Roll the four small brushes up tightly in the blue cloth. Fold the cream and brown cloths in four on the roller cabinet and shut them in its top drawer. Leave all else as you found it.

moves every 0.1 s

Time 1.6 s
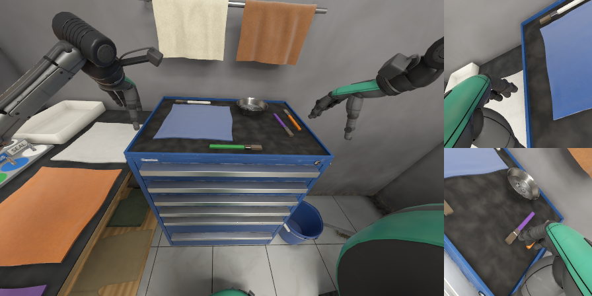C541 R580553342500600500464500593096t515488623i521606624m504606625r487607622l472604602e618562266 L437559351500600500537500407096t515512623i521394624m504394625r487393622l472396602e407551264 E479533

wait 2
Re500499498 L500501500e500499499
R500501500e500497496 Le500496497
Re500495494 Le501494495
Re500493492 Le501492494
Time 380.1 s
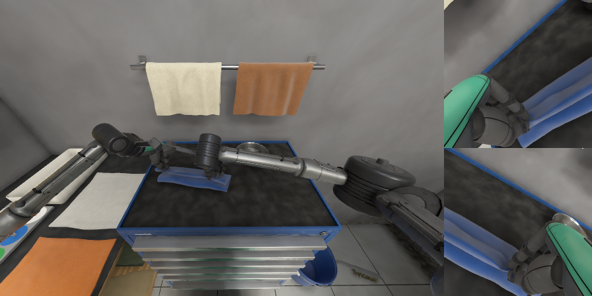C538 R490600340491600502519500598000t513537625i520552626m504551625r487547621l472549609e573561297 L445600348509600498481500402000t516462625i522448626m504449625r487453622l472451609e389577259 E500536

R499505494 L499505494
R499505494 L499505494
R499505494 L499505494
R499505494 L498505494
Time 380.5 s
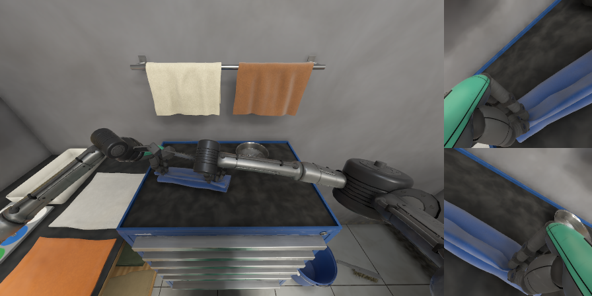C538 R489602338491600502519500598000t513537625i520552626m504551625r487547621l472549609e572562297 L445602346509600498481500402000t516462625i522448626m504449625r487453622l472451609e388577256 E500536

R499505494 L498505494
R499504494 L499504494
R499503496 L500503496
R500501498
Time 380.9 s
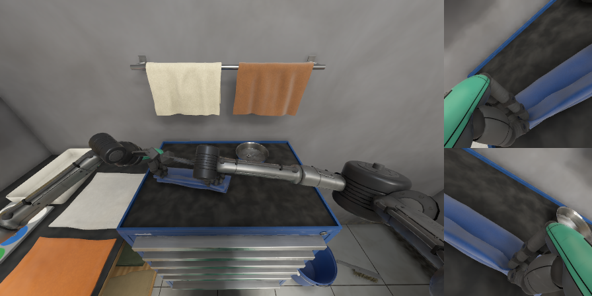C538 R489604336491600502519500598000t513537625i520552626m504551625r487547621l472549609e572564296 L444604344509600498481500402000t516462625i522448626m504449625r487453622l472451609e387577254 E500536

hold
hold
hold
R499499498 L499500497
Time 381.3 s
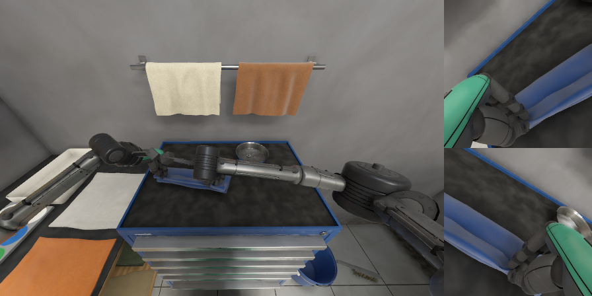C538 R489604335491600502519500598000t513537625i520552626m504551625r487547621l472549609e572564296 L444604344509600498481500402000t516462625i522448626m504449625r487453622l472451609e387577254 E500536

R499499495 L499500495
R499499493 L498500493
R499500493 L499499494
R499500494 L499499494
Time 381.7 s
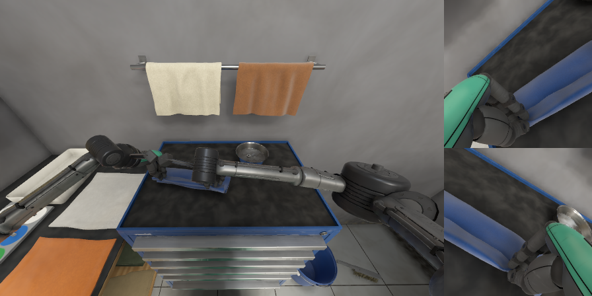C538 R488604333491600502519500598000t513537625i520552626m504551625r487547621l472549609e572564296 L444604341509600498481500402000t516462625i522448626m504449625r487453622l472451609e385576252 E500536

R499500494 L499500494
R499499494 L498500493
R499499494 L499500493
R499499494 L499500494
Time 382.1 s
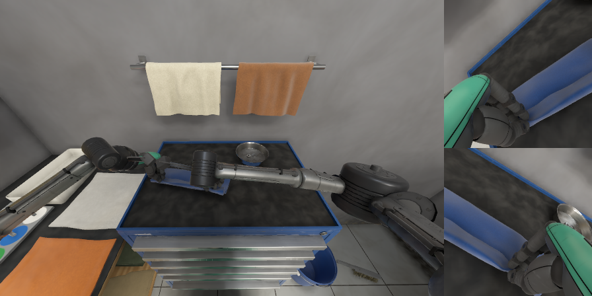C538 R488604331491600502519500598000t513537625i520552626m504551625r487547621l472549609e572564296 L443604339509600498481500402000t516462625i522448626m504449625r487453622l472451609e384575250 E500536

R499500494 L499500494
R499500494 L499499494
R499500494 L499499494
L499500496
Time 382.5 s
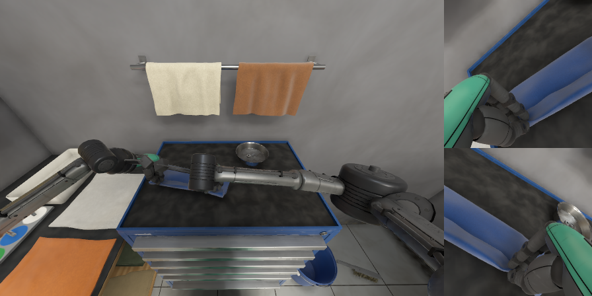C538 R487604329491600502519500598000t513537625i520552626m504551625r487547621l472549609e572565296 L443604336509600498481500402000t516462625i522448626m504449625r487453622l472451609e382574248 E500536

hold
hold
hold
R500501498500501500500 L500501499501500500500
R500503496 L499503497
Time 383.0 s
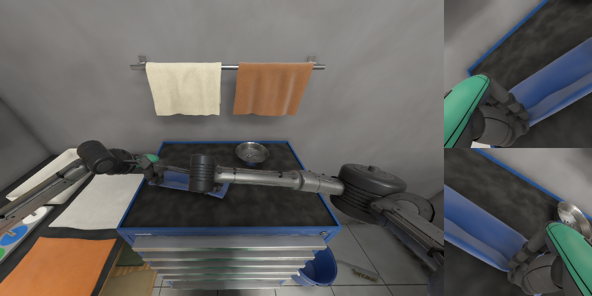C538 R487604328491600502519500598000t513537625i520552626m504551625r487547621l472549609e571565296 L443604336509600498481500402000t516462625i522448626m504449625r487453622l472451609e382573247 E500536

R500504495 L499504496
R500503496 L499503496
R500503496e500499501 L499503497
R499504496e500499501 L499504496
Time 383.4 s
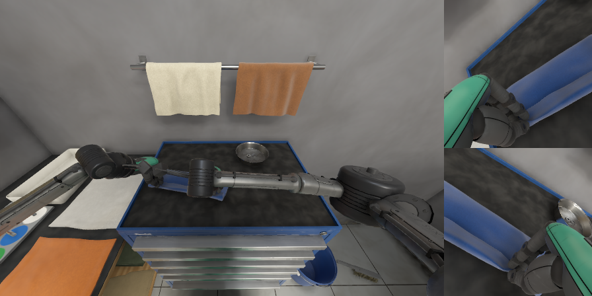C538 R487606327491600502520500598000t513537625i520552626m504551625r487547621l472549609e571566296 L442606335509600499481501402000t516462625i522448626m504449625r487453622l472451609e381572245 E500536

R499504496 L499504496
R499503497 L499504496
R500504496499500500500 L500504497
R500504496 L500504497
